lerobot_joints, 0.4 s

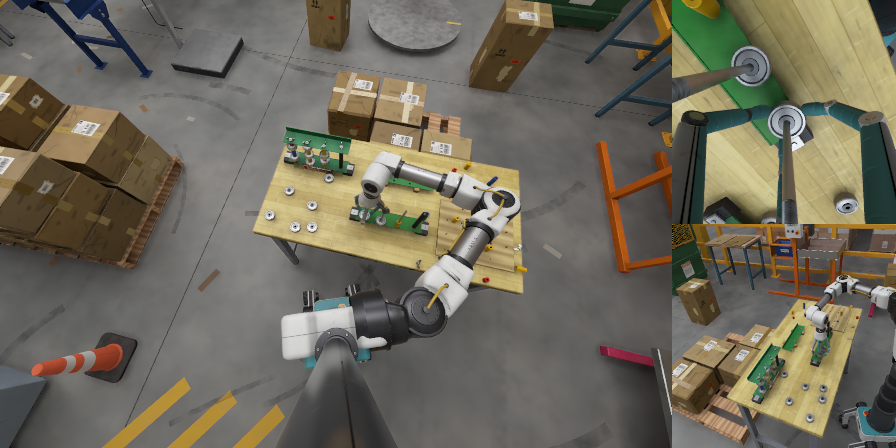R joints 86 55 -95 110 -96 82 141, 444 -195 67, 0 0 -100, -9 100 0, 42, tips 0 -24 199, 25 15 199, -24 15 199. Torso joints 405. Base. Camera 44 -16 1044, 36 -4 -93, -13 -99 0
{"j1.pos": 86.2, "j2.pos": 55.2, "j3.pos": -95.3, "j4.pos": 110.2, "j5.pos": -96.1, "j6.pos": 82.3, "j7.pos": 140.6, "grip.pos": 24, "thumb_x.pos": 0.0, "thumb_y.pos": -24.4, "thumb_z.pos": 199.1, "index_x.pos": 25.2, "index_y.pos": 15.3, "index_z.pos": 199.3, "middle_x.pos": -24.2, "middle_y.pos": 14.7, "middle_z.pos": 199.2, "t1.pos": 404.7, "forward.pos": 0.0, "left.pos": 0.0, "turn_left.pos": 0.0}

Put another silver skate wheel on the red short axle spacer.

{"j1.pos": 86.2, "j2.pos": 55.2, "j3.pos": -95.3, "j4.pos": 110.2, "j5.pos": -96.1, "j6.pos": 82.3, "j7.pos": 140.6, "grip.pos": 27, "thumb_x.pos": 0.0, "thumb_y.pos": -27.6, "thumb_z.pos": 199.3, "index_x.pos": 26.7, "index_y.pos": 16.0, "index_z.pos": 199.6, "middle_x.pos": -26.3, "middle_y.pos": 16.2, "middle_z.pos": 199.3, "t1.pos": 404.7, "forward.pos": -0.1, "left.pos": 0.0, "turn_left.pos": 0.0}
